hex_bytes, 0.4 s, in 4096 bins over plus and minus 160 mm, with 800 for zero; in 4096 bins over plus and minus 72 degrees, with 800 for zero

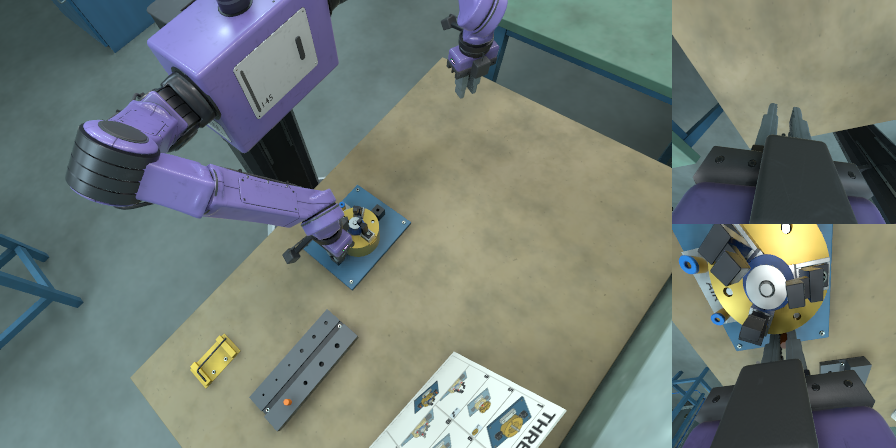R -128 840 320, 0 100 0, 74 0 -67, 11. L 200 767 694, 0 100 0, -93 0 -36, 20. Base. Camera 898, -14 90 42, 99 15 0

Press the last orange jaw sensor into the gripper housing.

800800819800800800AEB800800800800800800C90800800800
